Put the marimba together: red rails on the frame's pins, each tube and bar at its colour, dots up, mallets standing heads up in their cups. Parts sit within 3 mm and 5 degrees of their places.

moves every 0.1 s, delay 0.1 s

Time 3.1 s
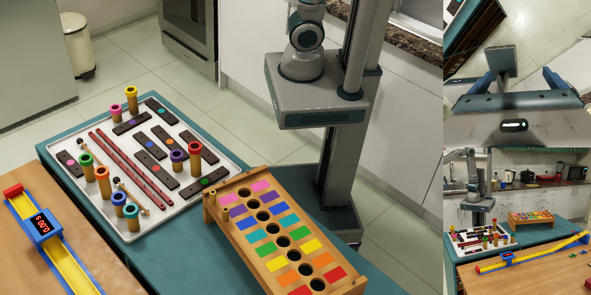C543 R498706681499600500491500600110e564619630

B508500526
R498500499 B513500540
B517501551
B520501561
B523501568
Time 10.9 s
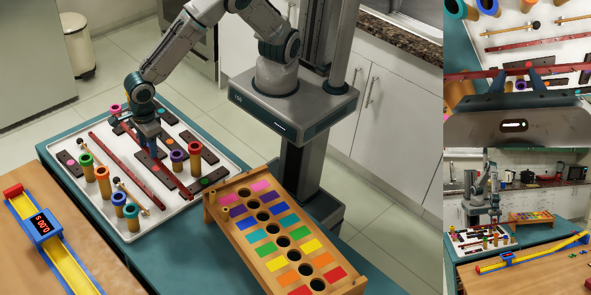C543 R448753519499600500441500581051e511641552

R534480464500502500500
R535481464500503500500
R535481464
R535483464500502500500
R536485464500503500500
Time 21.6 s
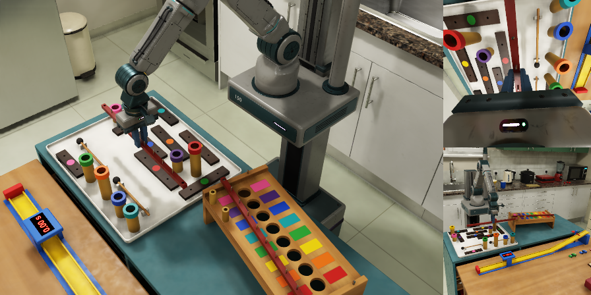C543 R444750522499600499421499438013e500639567

R545489471
R545491471500501499500
R545493471500502500500
R545494471
R545495471500501500500
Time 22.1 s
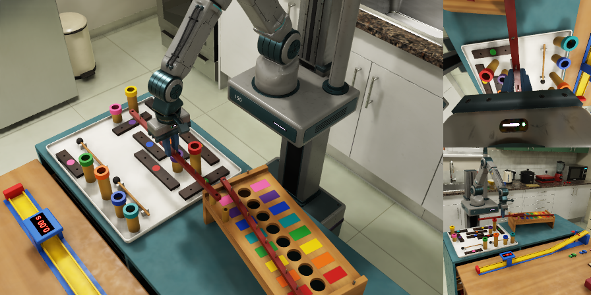C543 R468745507499600499420499440013e513634563

R545497471500501499500e521499487
R545498470500501499500
R545499470
R545500471500501500500
R545500471
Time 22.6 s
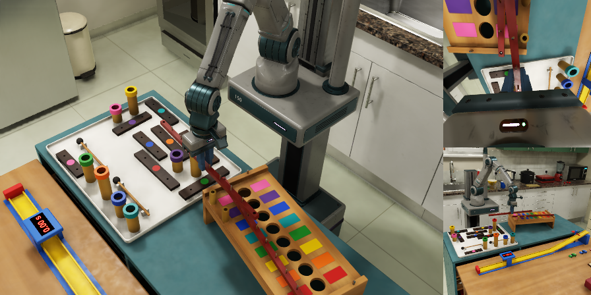C543 R493744491500600500419500442013e523635555

R545501471500501500500
R545502471500502500500
R545503470
R546504470
R546505471500501499500
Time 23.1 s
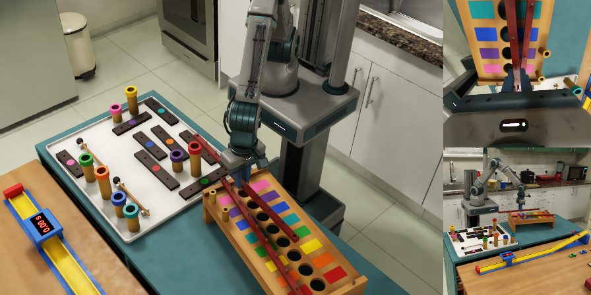C543 R517745475500600500417500444013e532639546

R545506471
R543508471499501500500
R541509473499501500500
R536510477500501500500
R525510484500501500500
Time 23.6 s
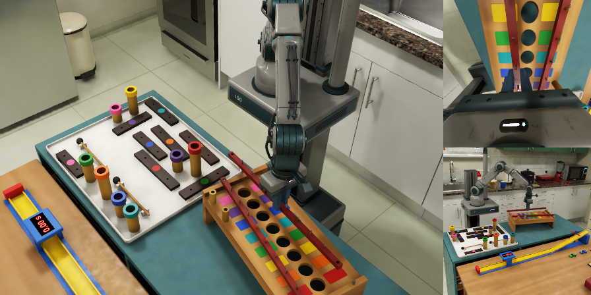C543 R541749459500600500416500445013e542648535

R515509490
R506504496
R502501499
hold
hold
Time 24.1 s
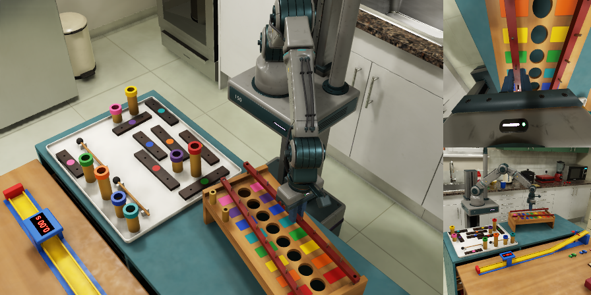C543 R547752456500600500416500446013e543651532

R500500501
R501502501
R502503501499500500500
R502505500
R500505500
R499505500
R499505501
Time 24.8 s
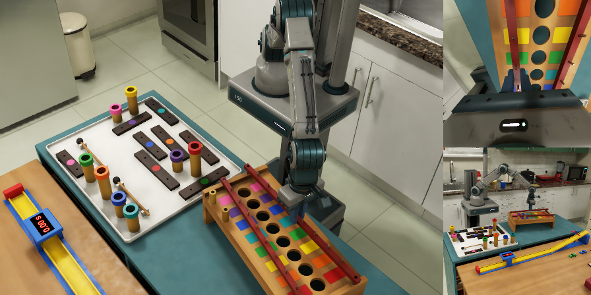C543 R547755456500600499416500446013e544652532

R500505501
R500505500
R500505500
R500504500
hold
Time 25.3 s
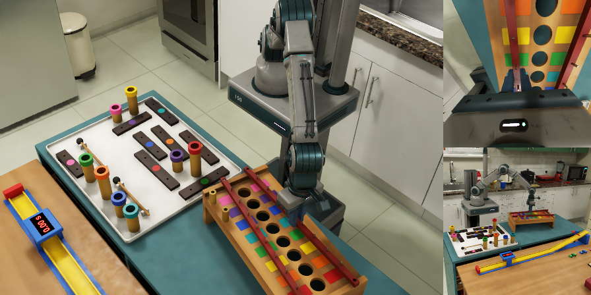C543 R547758456500600499416500446013e544653531

R500501500
R500500500
hold
R500500500500500500511
hold
hold
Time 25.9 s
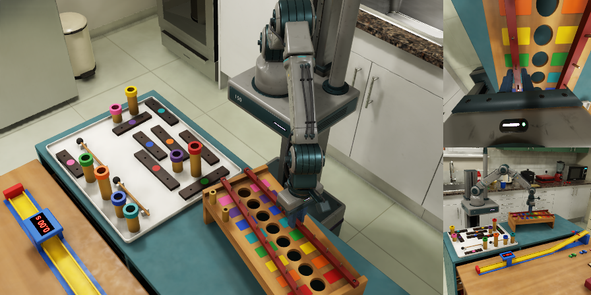C543 R547758456500600499416500446024e544653531

hold
R500499501
R500491500
R499482501
R495477505500501500500e502487511
R489476511500502500500
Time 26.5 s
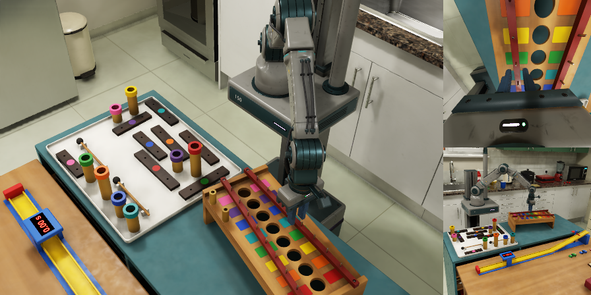C543 R547752457500600499415500447024e544650533

R479479522500505500500
R468485532500507500533
R463491538500508500500
R462495539501508500500
R461497539501508500500
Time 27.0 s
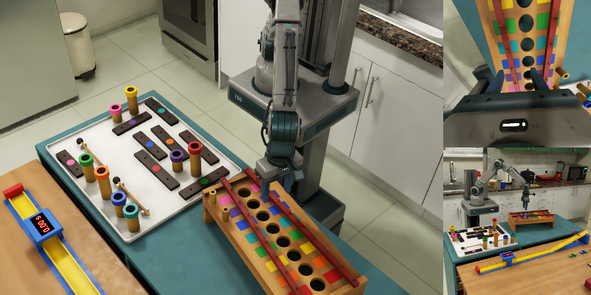C543 R531745473500600499410500457057e538638547

R461499539500508500500
R462500539500509500500
R462501539501509500500
R462503539501508500500
R462503539500508500500
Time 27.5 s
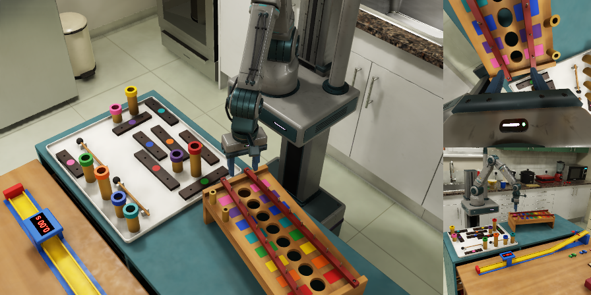C543 R510745494500600499404500472057e531631559

R462503539500508500500
R461504539500508500500
R462505539501508500500
R462505539501509500500
R462505539500509500500e490499510
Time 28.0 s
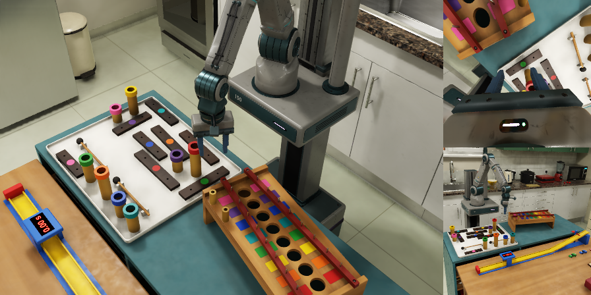C543 R489747515500600499401500487057e525628568

R462506538500508500500
R463506538500508500500
R462506538500508500500
R461507539501508501500
R462507539501508501500
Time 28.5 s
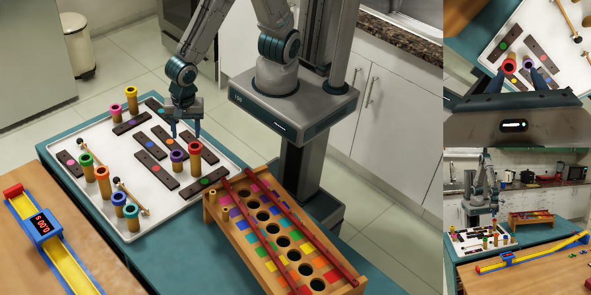C543 R468751536500600499400500503057e517629572

R463507538500508500500
R462508538500509500500
R462509538500509500500
R462508538500508500500
R462508538500508500500
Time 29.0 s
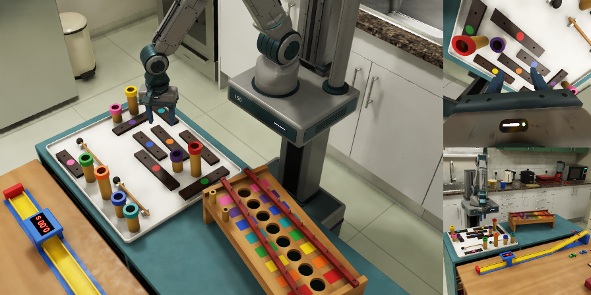C543 R445756559500600499402501520057e504632577

R462509539501508500500
R463510538501508500500
R463510538500508501500e474515507
R462510538500508501500
R462511538500508500500
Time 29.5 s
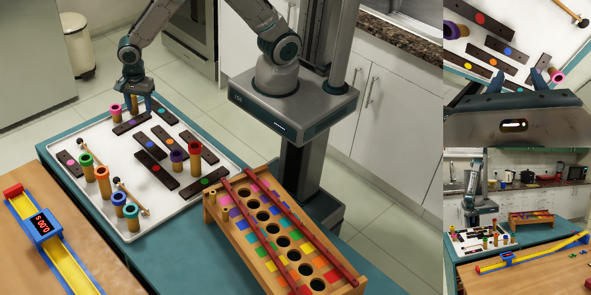C543 R427760578500600500406500533057e489640581

R463512537500508500500
R463513537500509501500
R466513535500508501500
R470513531500507500500
R478512523500505500500
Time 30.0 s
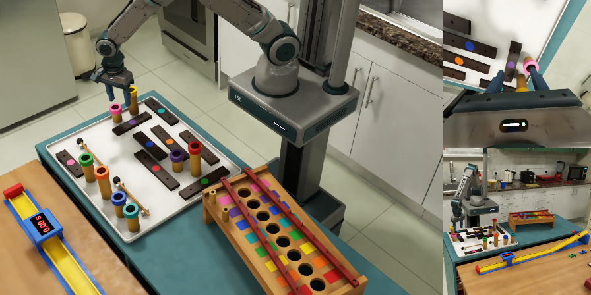C543 R408767597501600499412501547057e474652589

R486511514
R494506506501501501500
hold
R500500499
hold
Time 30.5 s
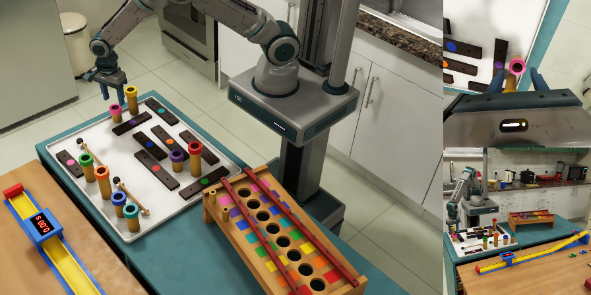C543 R404770601500600500413500549057e471656591

hold
R500506500
R499513500
R499519500
R500520500
R500516499499500501500
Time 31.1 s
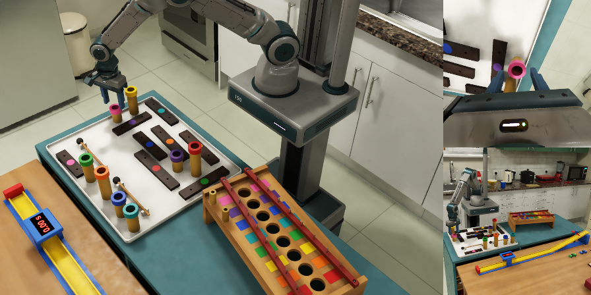C543 R404776601500600500413500549057e468660591

R500511500
R500506501
hold
hold
R500500500500500500460
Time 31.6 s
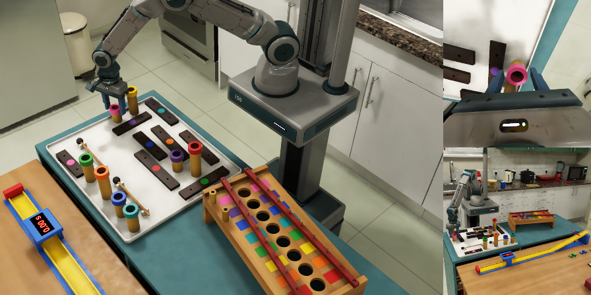C543 R404781601499600499413499549057e467661592

R500500500500500500460
R500500500500500500460
R500500500500500500490
R500500500500500500490
R500500500500500500490
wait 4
R501492499
R502482497
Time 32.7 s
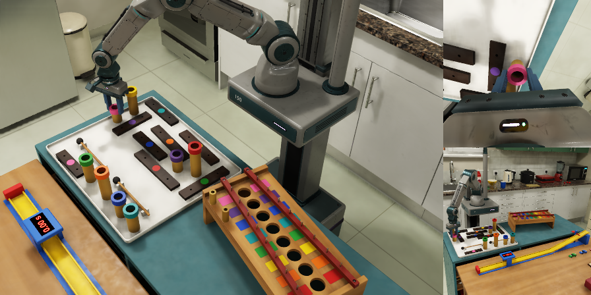C543 R404781601499600499413499549040e468660592

R510474490
R519471481e522475485
R527471472
R531474467
R533477467501501499500
